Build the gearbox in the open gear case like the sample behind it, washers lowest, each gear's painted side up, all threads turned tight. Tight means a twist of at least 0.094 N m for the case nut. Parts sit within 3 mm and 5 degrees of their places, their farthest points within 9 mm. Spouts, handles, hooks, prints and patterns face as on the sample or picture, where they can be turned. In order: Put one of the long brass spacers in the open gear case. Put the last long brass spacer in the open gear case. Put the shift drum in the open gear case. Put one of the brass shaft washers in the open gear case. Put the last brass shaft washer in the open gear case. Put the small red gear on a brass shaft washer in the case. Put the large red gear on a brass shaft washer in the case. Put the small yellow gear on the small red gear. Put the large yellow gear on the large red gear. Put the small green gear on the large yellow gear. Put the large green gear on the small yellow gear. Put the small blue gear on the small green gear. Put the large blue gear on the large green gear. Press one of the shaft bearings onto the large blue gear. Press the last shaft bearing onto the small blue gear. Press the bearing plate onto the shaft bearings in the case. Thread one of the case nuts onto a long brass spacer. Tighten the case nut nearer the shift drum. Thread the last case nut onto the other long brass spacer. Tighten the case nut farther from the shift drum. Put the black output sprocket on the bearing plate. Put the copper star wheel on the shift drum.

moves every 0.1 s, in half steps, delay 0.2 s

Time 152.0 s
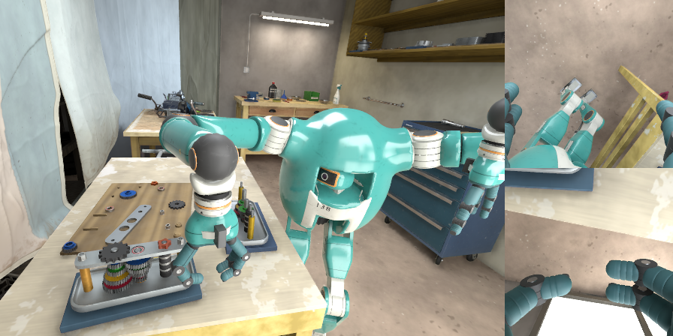C521 R488590342500600500589500546028t500477629i512522631m488522631e458539409 L628568378500600500419500442126t500575645i512426647m488426647e699526396

hold
hold
R488486508t500497500i500503500m500503500
R474476513500502500500t500496500m500504500
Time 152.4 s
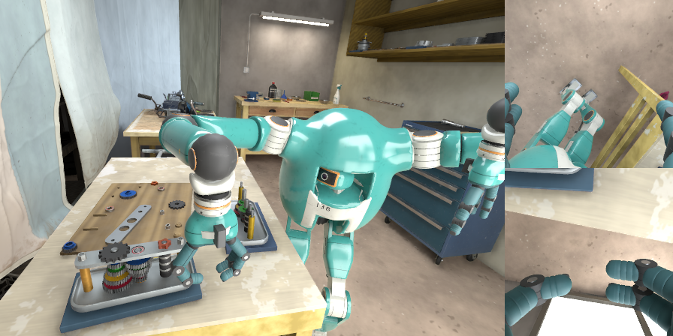C521 R488590342500600500589500546028t500477629i512522631m488522631e458539409 L628568377500600500419500442126t500575645i512426647m488426647e699526396

R451478525500504500500i500503500
R429492536500504500500
R413502544500506500500
R407506548500508500500
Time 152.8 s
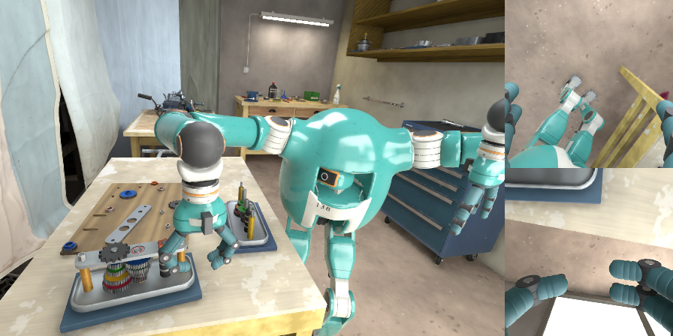C521 R479586347500600500590500544035t500473629i512526631m488526631e454537416 L628568377500600500419500442126t500575645i512426647m488426647e699526396

R403510548500506500500
R403510548500506500500
R403510550500506500500
R405510550500508500500
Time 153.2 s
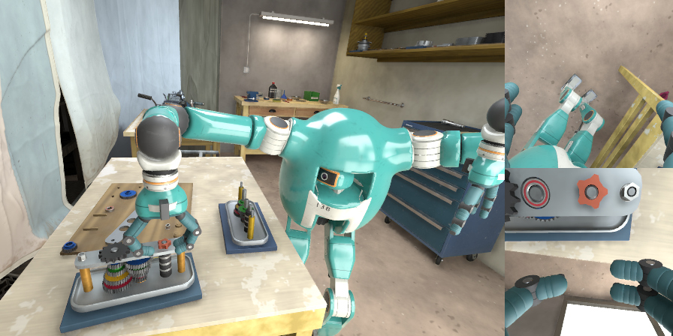C521 R458588357500600500592500540036t500473629i512526631m488526631e447536431 L628568377500600500419500442126t500575645i512426647m488426647e699526396

R403510548502508500500
R403510548502506500500
R405510548500506500500
R405508550500506502500
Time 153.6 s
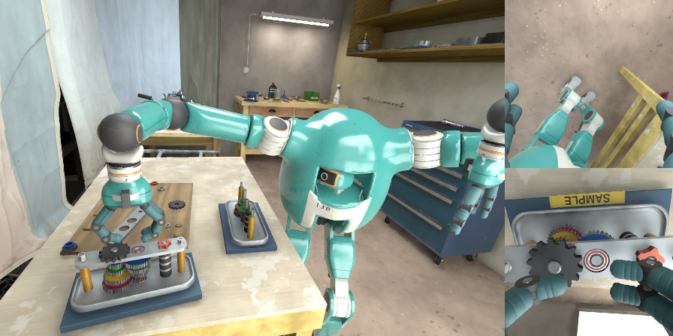C521 R438590368500600500594499535036t500473629i512526631m488526631e444533442 L628568377500600500419500442126t500575645i512426647m488426647e699526396

R405508550500506502500
R403510548500508500500
R403510548500508500500
R403512548500506502500
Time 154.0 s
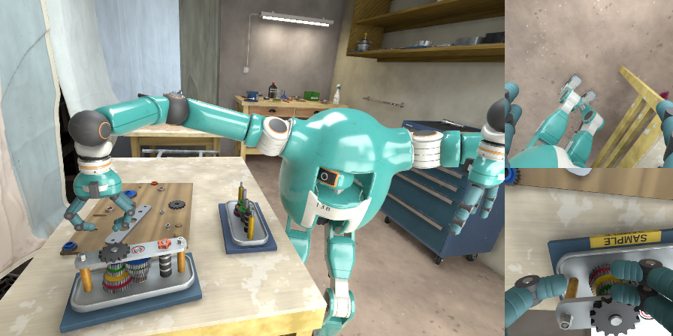C521 R417592379500600500595500530036t500473629i512526631m488526631e443532449 L628568377500600500419500442126t500575645i512426647m488426647e699526396

R405512548500506502500
R407518548500506500500e500508486
R419536540500506500500e500516480
R433554530500504502500
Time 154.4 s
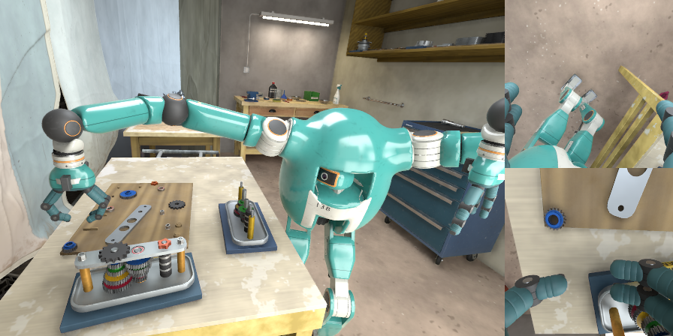C521 R397595389501600500597499526036t500473629i512526631m488526631e442533448 L628568377500600500419500442126t500575645i512426647m488426647e699526396

R458570521502504502500
R480572510
R494560502
R500542500
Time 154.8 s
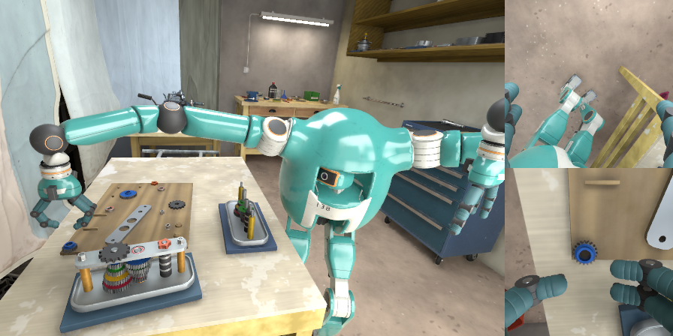C521 R387608394500600500597500523036t500473629i512526631m488526631e442540444 L628568377500600500419500442126t500575645i512426647m488426647e699526396

R500520500
hold
hold
hold
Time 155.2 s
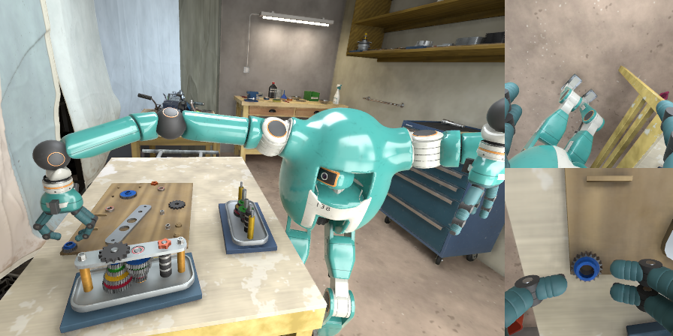C521 R387614394500600500597500523036t500473629i512526631m488526631e442542443 L628568377500600500419500442126t500575645i512426647m488426647e699526396

R500510498
R498522496
R498528496
R498526498
R500520500
R500514500
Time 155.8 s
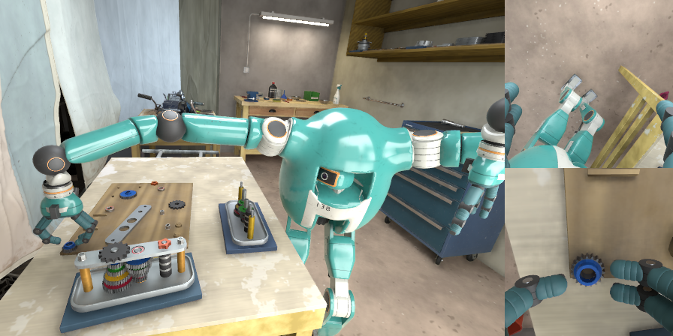C521 R387618394500600500597500523036t500473629i512526631m488526631e442545441 L628568377500600500419500442126t500575645i512426647m488426647e699526396

R500508500
hold
hold
hold
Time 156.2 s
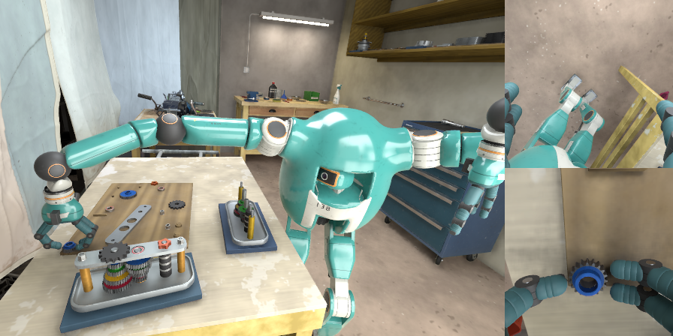C521 R387621394500600500597500523036t500473629i512526631m488526631e442546441 L628568377500600500419500442126t500575645i512426647m488426647e699526396

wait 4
Rt500507501i500495500m500495500
hold
Rt500506500i500495500m500495500
Ri500495500m500495500
Ri500495500m500495500
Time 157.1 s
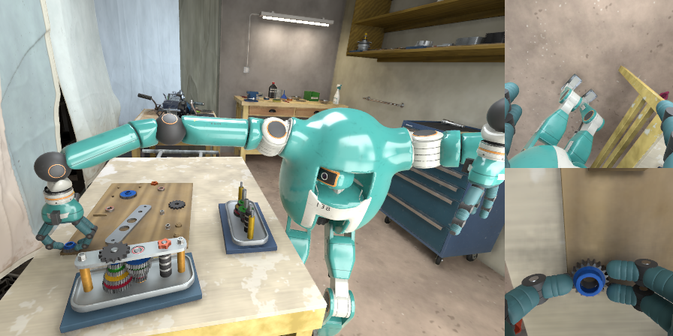C521 R387621394500600500597500523024t500479630i512521631m488521631e442546441 L628568377500600500419500442126t500575645i512426647m488426647e699526396

Rt500497500i500499500m500495500
Rt500501498i500498498m500498498
Rt500506496i500495497m500496497
hold
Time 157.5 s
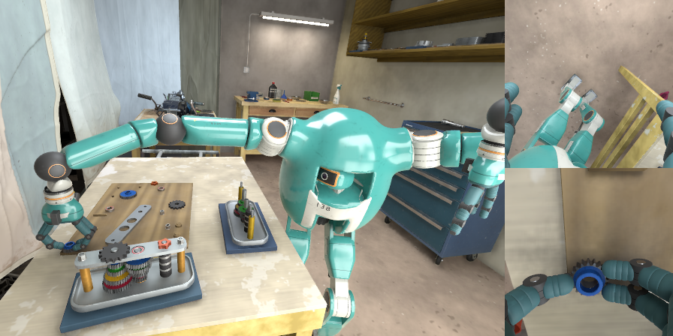C521 R387621394500600500597500523023t500478630i512519631m488518631e442546441 L628568377500600500419500442126t500575645i512426647m488426647e699526396

Rt500504498i500496498m500498498
R500492502t500505498m500497498
R500478502i500495498
R500458500t500507498i500493498m500495499
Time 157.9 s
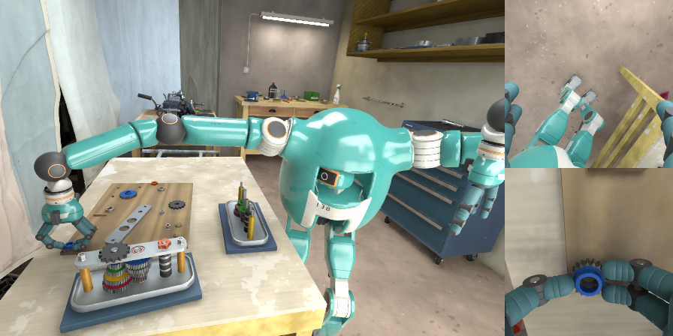C521 R387620394500600500597500523022t500479629i512518630m488518630e442546441 L628568377500600500419500442126t500575645i512426647m488426647e699526396

R500442500t500507497m500494498
R500426500t500508497i500493497
R500414500i500492496m500493497
R500414500t500509495i500491496
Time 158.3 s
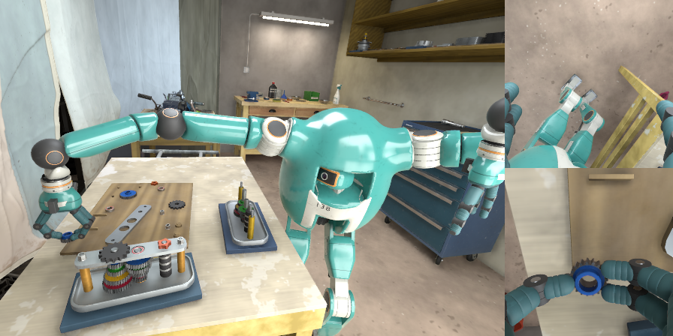C521 R387609394500600500597500523022t500479629i512518631m488518630e442541443 L628568377500600500419500442126t500575645i512426647m488426647e699526396

R500422502t500510495m500492497
R500440500
R500456500
R500474500
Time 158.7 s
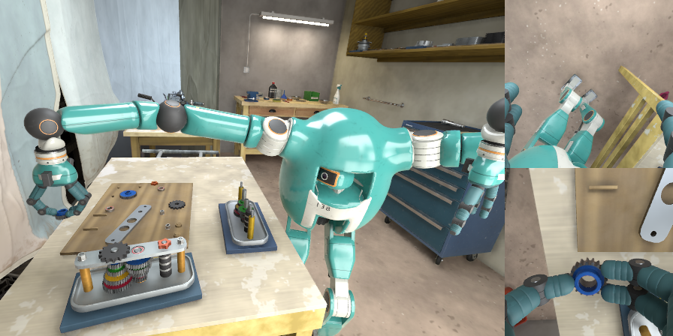C521 R387592394500600500597500523022t500479630i512518631m488518631e443536443 L628568377500600500419500442126t500575645i512426647m488426647e699526396

hold
hold
hold
hold
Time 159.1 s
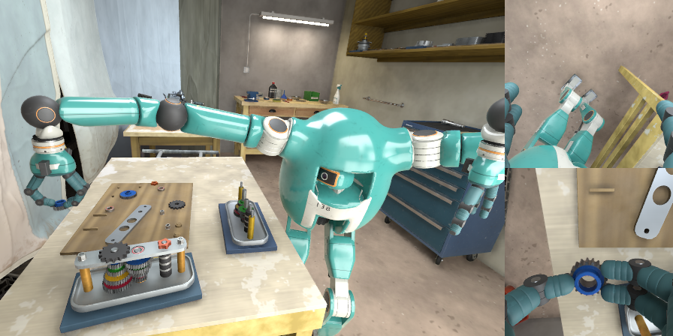C521 R387589394500600500597500523022t500479630i512518631m488518631e443535443 L628568377500600500419500442126t500575645i512426647m488426647e699526396

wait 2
R502500498
hold
R500500500
hold
B499500500
B493497497
B483493492
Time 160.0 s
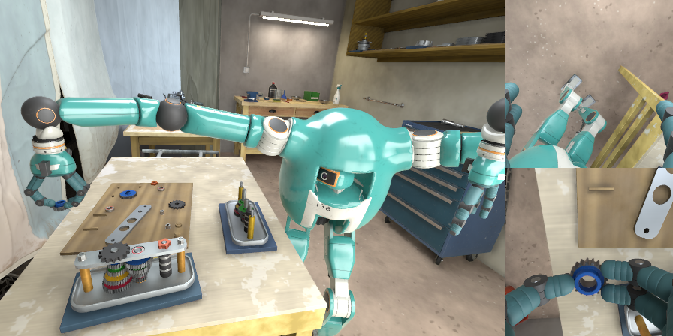C521 R387589394500600500597500523022t500479630i512518631m488518631e443535443 L628568377500600500419500442126t500575645i512426647m488426647e699526396

B470487486
B458483481
B449480478
B444478475
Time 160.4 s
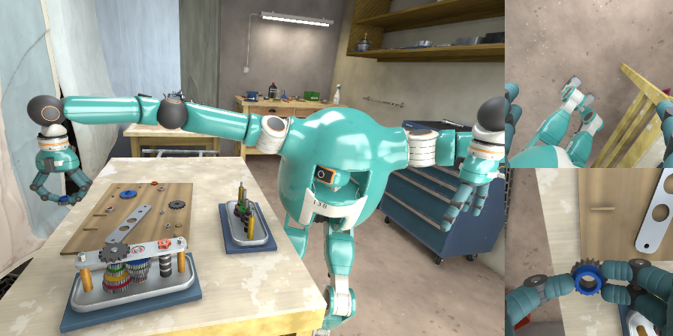C521 R382589408500600501598500520022t500479630i512518631m488518631e439535460 L623569384500600500417500444126t500575645i512426647m488426647e692526404

B442476474
B442476473
Ri500491495m500493497 B444478475
B450480477
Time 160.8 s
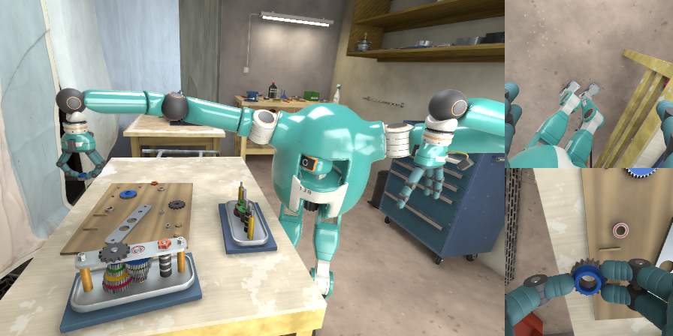C521 R371589449500600500599500513022t500479630i512518631m488518631e432535496 L610568407500600500413500450126t500575645i512426647m488426647e680526421

B459484482
B470488486
B482492492
hold
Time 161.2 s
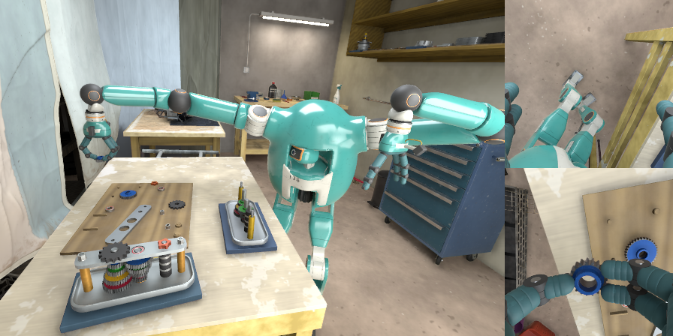C521 R365589484500600500600500506022t500479630i512518631m488518631e429535524 L600568428500600499410500456126t500575645i512426647m488426647e673526435

hold
hold
hold
hold
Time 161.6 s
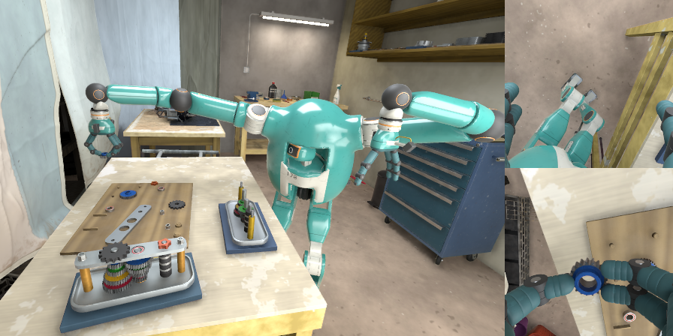C521 R364589488500600500600500506022t500479630i512518631m488518631e428535526 L599569430500600500410500457126t500575645i512426647m488426647e672526436

hold
hold
hold
hold
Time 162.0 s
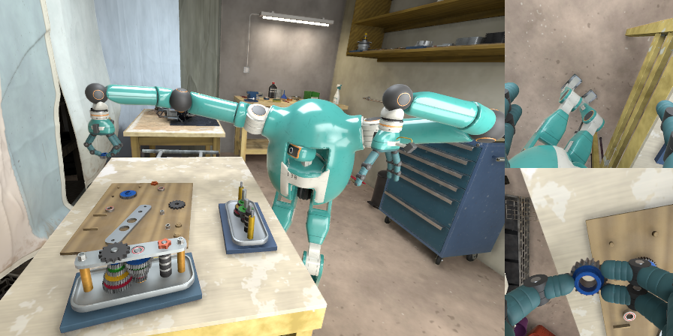C521 R364589488500600500600500506022t500479630i512518631m488518631e428535527 L599568430500600500410500457126t500575645i512426647m488426647e672526436

R512500496
R526500491
R546498487
R564498481
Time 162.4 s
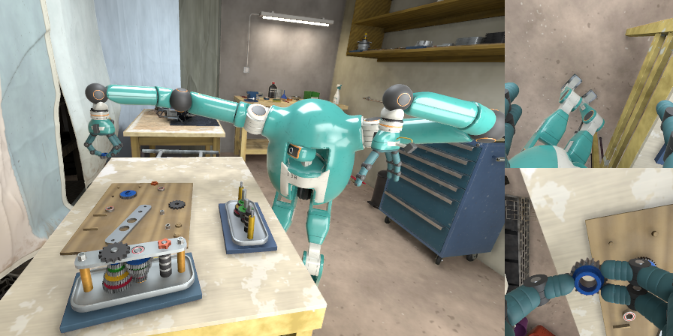C521 R367589487500600500600500506022t500479630i512518631m488518631e429534530 L599568430500600500410500457126t500575645i512426647m488426647e672526436

R585498474
R599500470
R607500468
R609500468
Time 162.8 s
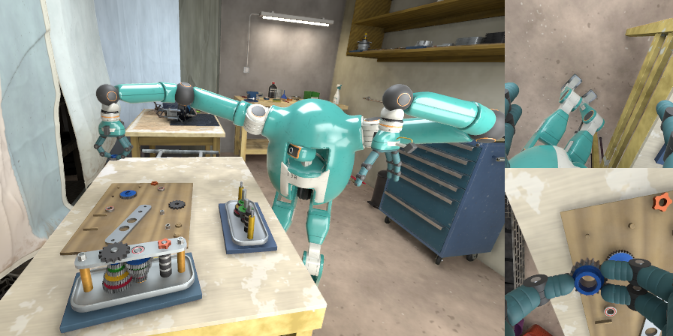C521 R384589482499600501600501505022t500479630i512518631m488518631e431527540 L599568430500600500410500457126t500575645i512426647m488426647e672526436

R609500466
R607500466
R607500466
R607498466
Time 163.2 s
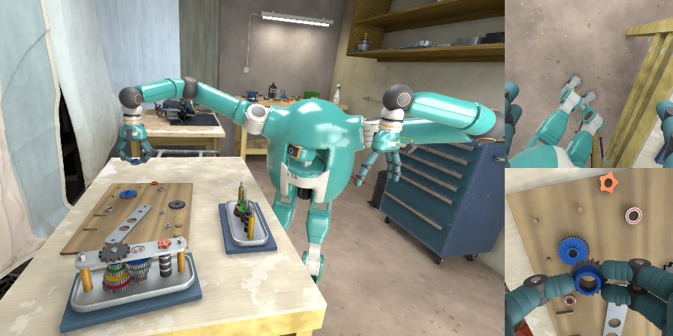C521 R404589476499600501600501505022t500479630i512518631m488518631e433524545 L599568430500600500410500457126t500575645i512426647m488426647e672526436

R607500466
R607500466
R607500468
R607500468i500490494m500493498
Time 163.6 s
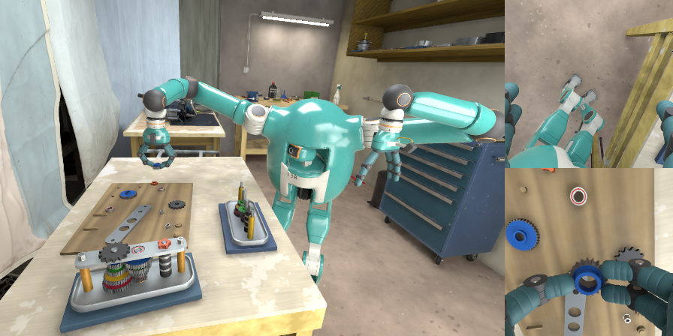C521 R427589469499600500600501506022t500479630i512518631m488518631e432525542 L599568430500600500410500457126t500575645i512426647m488426647e672526436

R605500466
R607500466e489524442
R607500466
R607500466
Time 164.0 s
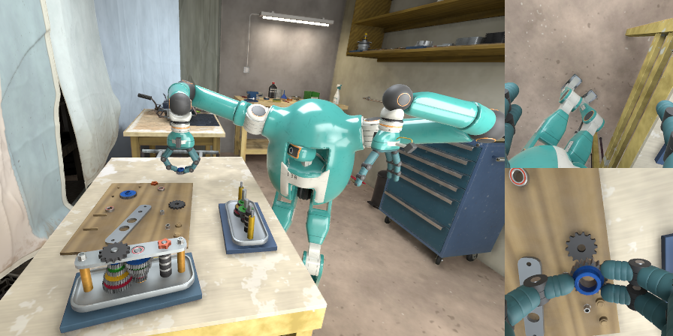C521 R449589461499600500600501506022t500479630i512518631m488518631e430530531 L599568430500600500410500457126t500575645i512426647m488426647e672526436

R607500468500500498500
R605500468
R607500466e520524398
R605500468e530520397
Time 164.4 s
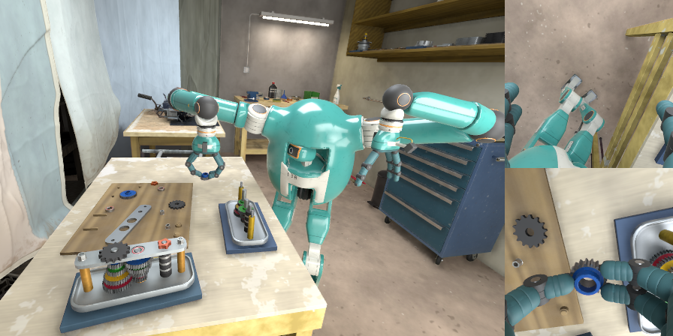C521 R472589454500600500600500506022t500479630i512518630m488518632e430536512 L599568430500600500410500457126t500575645i512426647m488426647e672526436

R595498472e534512409
R581500476
R558500481
R540502489
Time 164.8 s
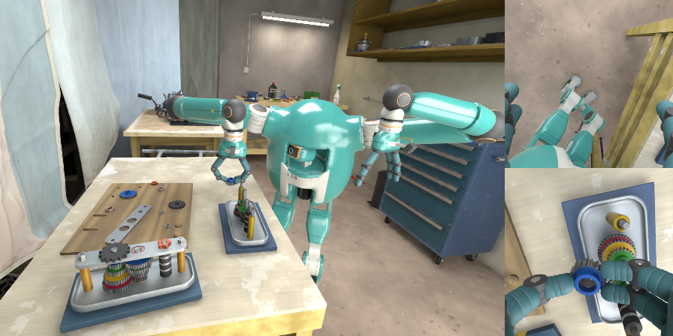C521 R494589447499600500600500506021t500479630i512517630m488518632e437539492 L599568430500600500410500457126t500575645i512426647m488426647e672525436

R520498492
hold
R500500500
hold
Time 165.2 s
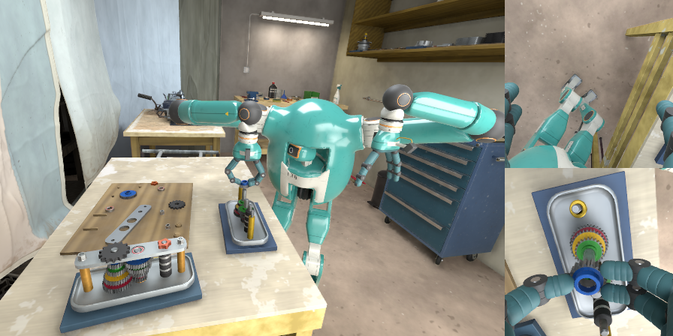C521 R501589445500600501600500506022t500479630i512517630m488518632e440540487 L599568430500600500410500457126t500575645i512426647m488426647e672525436

R500500500498502500500
R500502500492506504500
R500504502488510510500i500491496m500493496
R500504504486510512500
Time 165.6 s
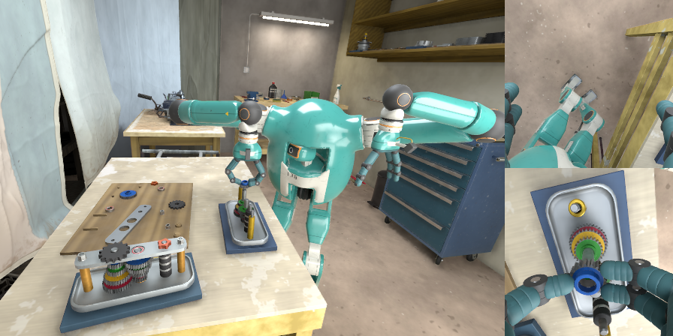C521 R501589445500600499600500505022t500479630i512517630m488518632e440540487 L599568430500600500410500457126t500575645i512426647m488426647e672525436

R500506502486510510500
R500514500492508506500
R500522500
R500528500
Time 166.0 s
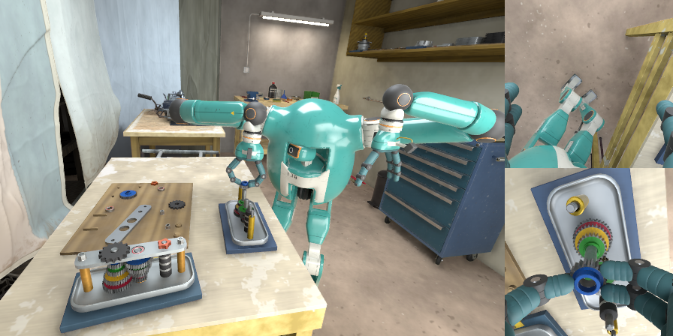C521 R501591445492599489600508497022t500479630i512517630m488518632e440540486 L599568430500600500410500457126t500575645i512426647m488426647e672525436

R500528502
R500534500
R500538500
R500534498
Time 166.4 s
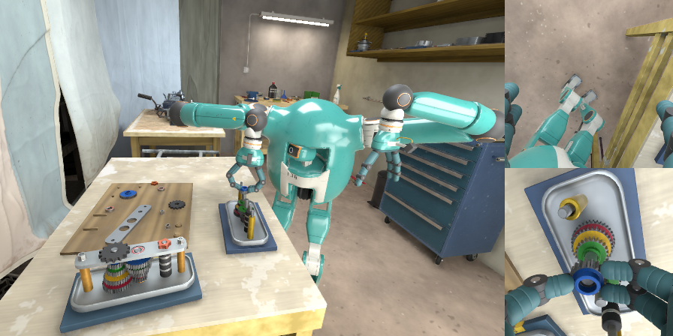C521 R501596446491599489600509496022t500479630i512518630m488518632e440544486 L599568430500600500410500457126t500575645i512426647m488426647e672525436

R500524498
hold
hold
R500502500
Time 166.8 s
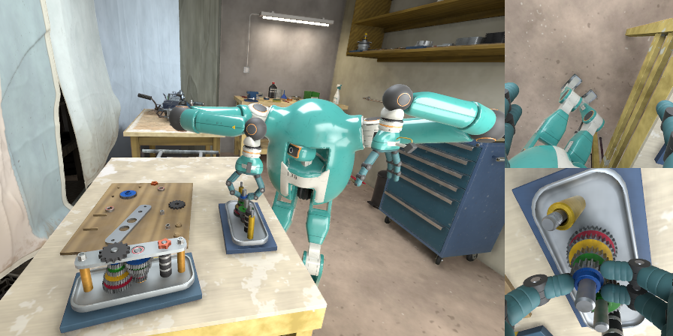C521 R501603445491599489600509496022t500479630i512518630m488518631e440546486 L599568430500600500410500457126t500575645i512426647m488426647e672525436

hold
Rt500508496i500494497m500494497
Rt500503499i500498499m500498499
Rt500499500i500501500m500501500
Rt500498500i500502500m500502500
Rt500496500i500504500m500504500
Rt500496500i500504500m500504500
Rt500498500m500504500
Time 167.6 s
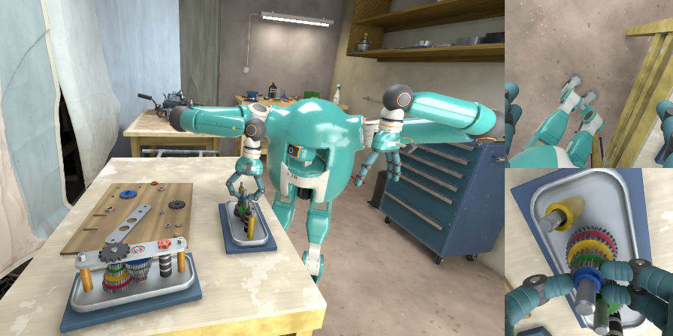C521 R501603445491599489600509496024t500478630i512519630m488519631e440547486 L599568430500600500410500457126t500575645i512426647m488426647e672525436

Ri500502500
R500496500
R500478500t500501499
R498458500m500500499
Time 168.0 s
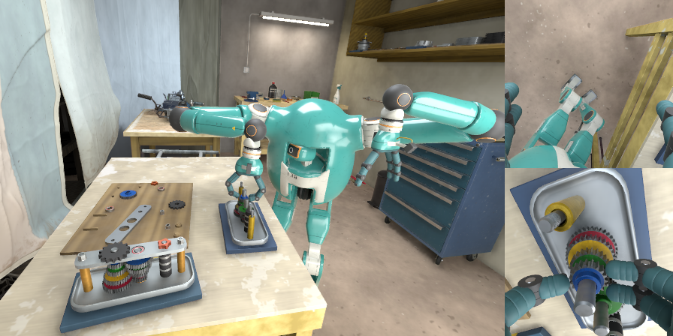C521 R501603445491599490600508496031t500475630i512522630m488523631e440547486 L599568430500600500410500457126t500575645i512426647m488426647e672525436

R496438502t500501500
R490430502
R470448507500498500500
R448476513502496500500e473476553
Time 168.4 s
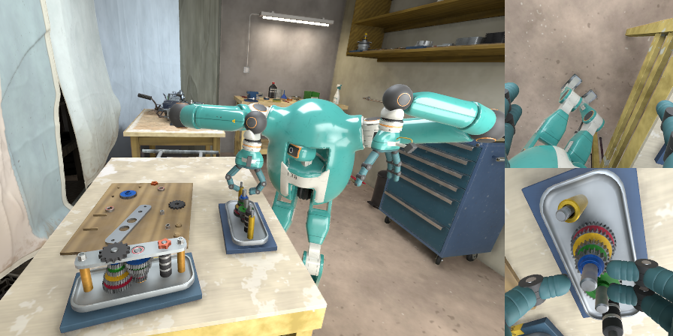C521 R500591446491599489600508496030t500476629i512523630m488523630e440540487 L599568430500600500410500457126t500575645i512426647m488426647e672525436

R422502518504496498500e462484581
R405518522504496498500
R395524524502494498500
R393526524502494498500
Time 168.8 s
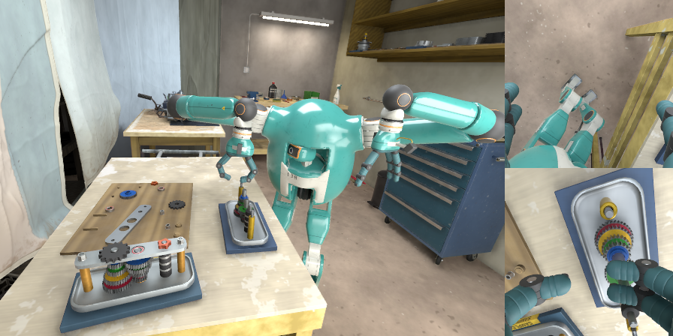C521 R487589449492599491600507498030t500476630i512523631m488523630e432537503 L599568430500600500410500457126t500575645i512426647m488426647e672526436

R393528524502496498500
R393528524504496498500
R393526524504494498500
R393526524502494498500
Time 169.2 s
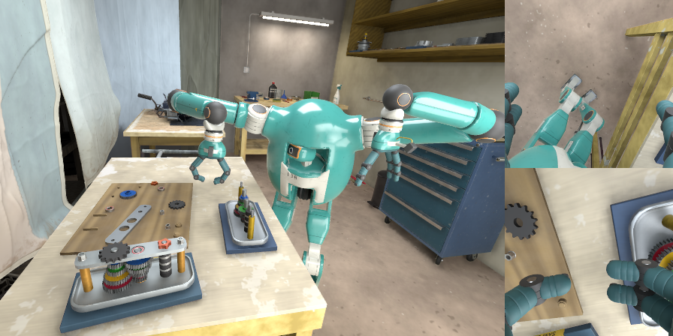C521 R465595454495600492600505502030t500476630i512523631m488523630e429534524 L599568430500600500410500457126t500575645i512426647m488426647e672526436

R393528524502494500500
R393528524504494500500
R391526524504494498500
R393526524504494498500
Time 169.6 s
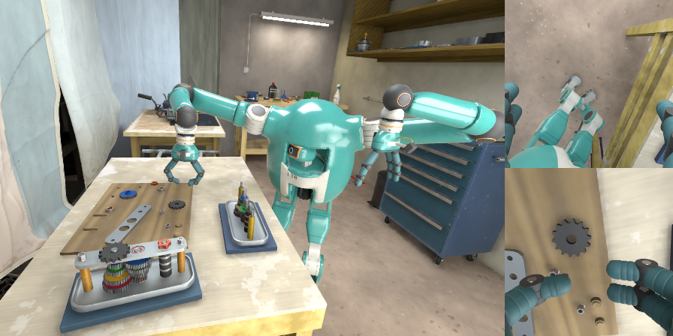C521 R442600460497600495600504507030t500476630i512523630m488523630e430530536 L599568430500600500410500457126t500575645i512426647m488426647e672526436

R393528526502494500500
R393528524502494500500
R393526524504496500500
R395526522504496500500
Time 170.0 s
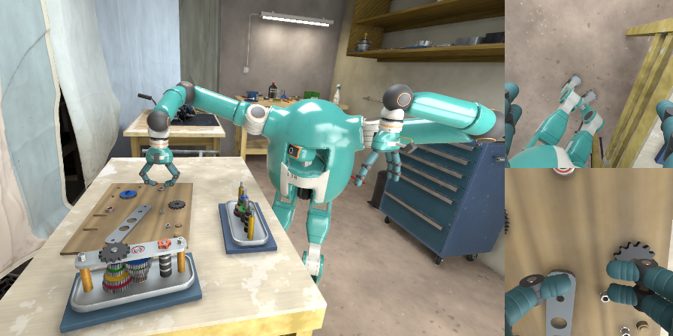C521 R419606465498600497599502511030t500476630i512523630m488523630e430529539 L599568430500600500410500457126t500575645i512426647m488426647e672526436

R405524522502494500500
R420522520502494500500
R440516513
R460512509502498500500
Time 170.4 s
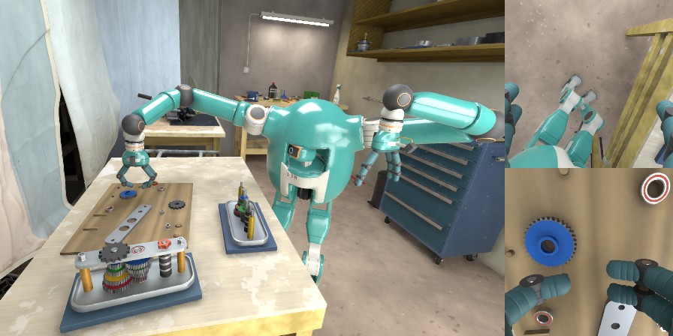C521 R396612471500600499599500515030t500476630i512523630m488523630e429534535 L599568430500600500410500457126t500575645i512426647m488426647e672526436

R480504504
hold
hold
R500500500
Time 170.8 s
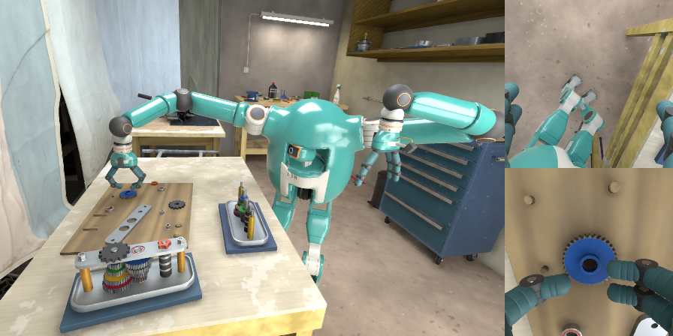C521 R390614472500600500599500516030t500476630i512523630m488523630e428536533 L599568430500600500410500457126t500575645i512426647m488426647e672526436

R500502500
R502512504
R504522508
R502524506
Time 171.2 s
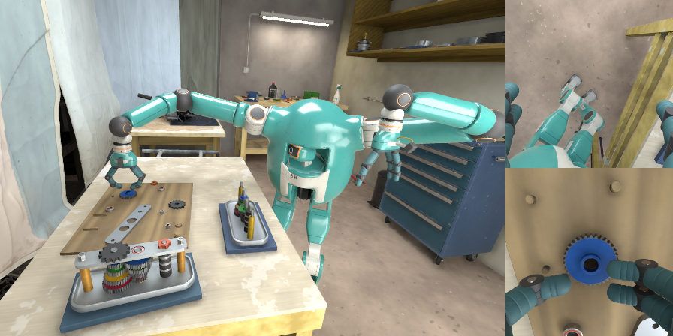C521 R390615472500600500599500516030t500476630i512523630m488523630e428536534 L599568430500600500410500457126t500575645i512426647m488426647e672526436

R500518502e500500496
R500514500e500498494
R500508500
R500506502
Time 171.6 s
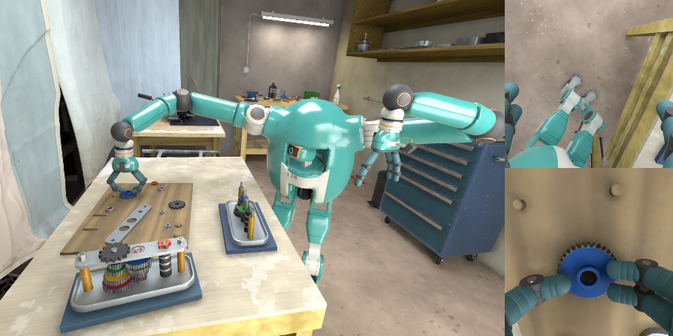C521 R391619473500600500599500516030t500476630i512523630m488523630e428536533 L599569430500600500410500457126t500575645i512426647m488426647e672526436

R500502500
hold
hold
hold
hold
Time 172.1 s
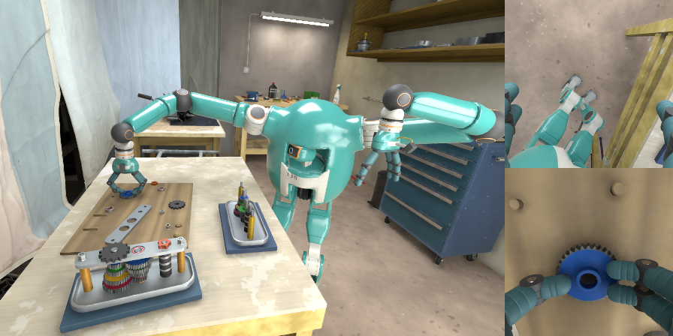C521 R391619473500600500599500516030t500476630i512523630m488523630e428536533 L599568430500600500410500457126t500575645i512426647m488426647e672526436

R500500498
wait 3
Rt500505500i500495500m500495500
hold
Ri500495500m500495500
Rt500503500i500495500m500495500
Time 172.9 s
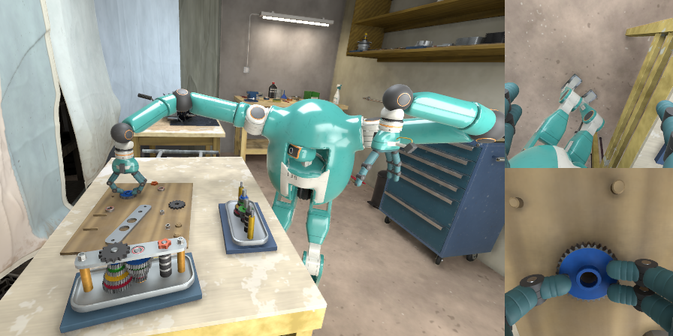C521 R391619473500600500599500516025t500478630i512521631m488521630e428536533 L599568430500600500410500457126t500575645i512426647m488426647e672526436

Ri500495500m500495500
Rt500503500i500495500m500495500
Rt500504500i500495500m500495500
Rt500499500i500499500m500495500
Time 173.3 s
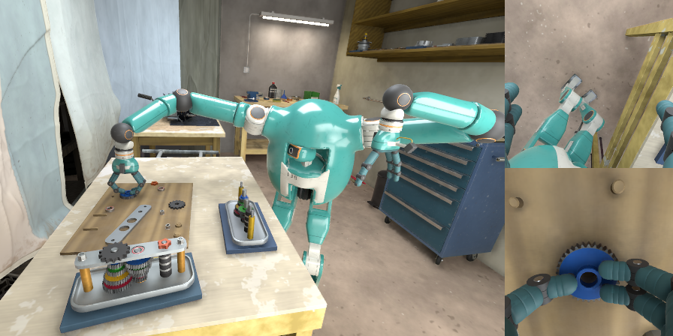C521 R391619473500600500599500516016t500482630i512515631m488515630e428536533 L599568430500600500410500457126t500575645i512426647m488426647e672526436

Ri500500499m500495500
Rt500505497i500496498m500497498
Rt500510495i500493497m500496497
hold
